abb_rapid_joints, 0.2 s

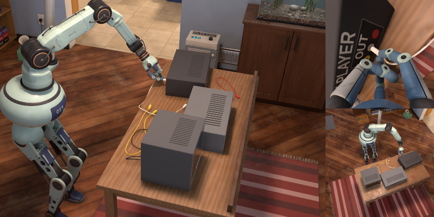R joints -54 56 85 -84 42 -53, 480 455 50, 69 -5 -72, -72 6 -69, 13, tips 0 28 100, 8 1 144, -6 4 144. Torso joints 276. Base. Camera 1052 -1515 1307, -22 78 -58, 95 30 3
MoveAbsJ [-53.7,55.9,84.5,-84.1,41.6,-52.6], vmax, fine, tool0;
g_MoveTo 12.6;
Set_thumb [0.0,27.6,100.4];
Set_index [8.4,0.6,143.9];
Set_middle [-5.9,3.5,143.9];
Set_torso [276.3];
Set_base [0.0,0.0,0.0];

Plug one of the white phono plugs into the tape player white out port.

MoveAbsJ [-53.5,56.1,84.1,-84.2,41.6,-52.6], vmax, fine, tool0;
g_MoveTo 11.3;
Set_thumb [0.0,28.0,101.3];
Set_index [-5.9,-2.8,135.8];
Set_middle [5.7,-1.4,137.0];
Set_base [0.1,0.0,0.0];
